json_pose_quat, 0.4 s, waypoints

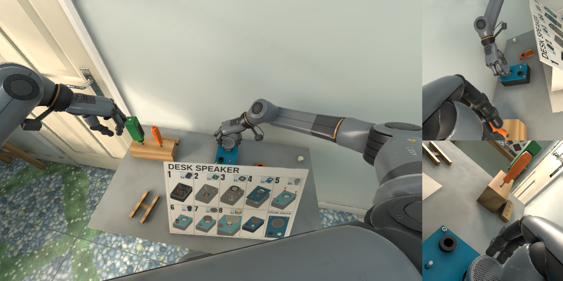R 550 -175 92, 1 1 -100, 36 93 2, 52, tips 17 9 123, 26 77 125, 6 78 124, -13 42 57. L 507 202 315, 0 0 -100, -25 97 0, 5, tips 17 -36 124, 24 -58 125, 6 -58 124, -13 -40 67. Base. Head -11 54. Camera 121 -14 733, 57 -12 -81, -20 -98 0
{"right": {"position": [0.550, -0.175, 0.092], "rotation": [0.004, 0.182, 0.983, 0.008], "gripper": 0.052, "thumb": [0.017, 0.009, 0.123], "index": [0.026, 0.077, 0.125], "middle": [0.006, 0.078, 0.124], "ring": [-0.013, 0.042, 0.057]}, "left": {"position": [0.507, 0.202, 0.315], "rotation": [0.002, 0.127, -0.992, -0.001], "gripper": 0.005, "thumb": [0.017, -0.036, 0.124], "index": [0.024, -0.058, 0.125], "middle": [0.006, -0.058, 0.124], "ring": [-0.013, -0.040, 0.067]}, "base": [0.000, 0.000, 0.000], "head": [-0.200, 0.948]}

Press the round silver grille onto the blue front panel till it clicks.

{"right": {"position": [0.548, -0.175, 0.077], "rotation": [0.000, 0.182, 0.983, 0.008], "gripper": 0.037, "thumb": [0.018, 0.018, 0.123], "index": [0.026, 0.074, 0.125], "middle": [0.006, 0.073, 0.123], "ring": [-0.013, 0.041, 0.058]}, "left": {"rotation": [0.003, 0.127, -0.992, -0.002], "middle": [0.006, -0.058, 0.125], "ring": [-0.014, -0.040, 0.067]}, "head": [-0.198, 0.947]}
